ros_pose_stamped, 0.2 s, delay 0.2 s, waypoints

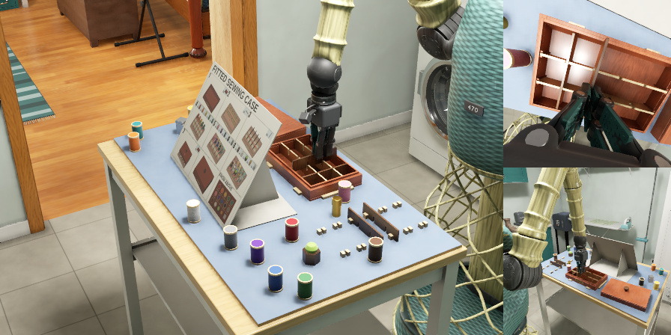R 512 -231 79, -1 0 -100, -14 -99 0, 3. Base. Camera 1631 1027 1032, -49 -70 -51, -81 59 -3
pose: {position: {x: 0.5121, y: -0.2314, z: 0.0792}, orientation: {x: 0.997, y: -0.071, z: -0.003, w: 0.002}}
gripper: {position: 0.0031}
base: {forward: 0.0000, left: 0.0000, turn_left: 0.000}

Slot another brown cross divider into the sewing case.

pose: {position: {x: 0.5104, y: -0.2314, z: 0.0642}, orientation: {x: 0.997, y: -0.071, z: 0.007, w: 0.002}}
gripper: {position: 0.0000}
base: {forward: 0.0003, left: 0.0000, turn_left: 0.000}
